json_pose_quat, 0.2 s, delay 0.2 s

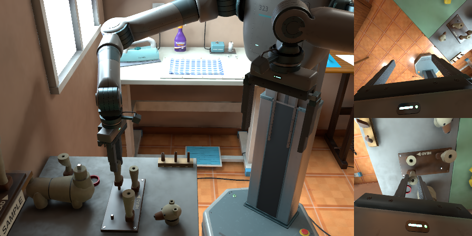R 637 -290 126, 0 0 -100, 92 40 0, 31. L 597 232 458, 0 0 -100, 0 -100 0, 128. Base. Camera 1258 498 920, -66 -54 -52, -64 77 0
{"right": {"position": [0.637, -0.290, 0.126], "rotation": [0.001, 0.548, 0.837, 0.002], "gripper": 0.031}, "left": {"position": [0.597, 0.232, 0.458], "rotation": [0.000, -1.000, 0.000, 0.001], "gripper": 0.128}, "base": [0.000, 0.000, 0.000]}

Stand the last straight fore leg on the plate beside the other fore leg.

{"right": {"position": [0.637, -0.288, 0.126], "rotation": [0.001, 0.545, 0.839, 0.002], "gripper": 0.023}, "left": {"position": [0.597, 0.232, 0.457]}}
